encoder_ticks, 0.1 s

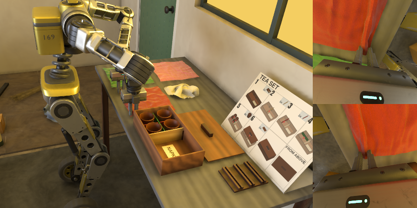R joints 78 59 -123 130 -126 63 -10, 263 -224 13, 0 0 -100, 100 3 0, 15. L joints 77 8 -118 112 66 -69 23, 257 -4 13, 0 0 -100, -100 -2 0, 14. Torso joints 435. Base. Camera -58 -1337 803, 31 79 -53, 94 -32 7
2932,2723,652,3527,617,2766,1929,15,2928,2144,709,3324,2799,1267,2305,14,435,0,0,2048

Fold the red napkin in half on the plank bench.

2931,2720,653,3519,621,2763,1924,11,2927,2145,708,3316,2800,1270,2298,10,435,0,0,2048
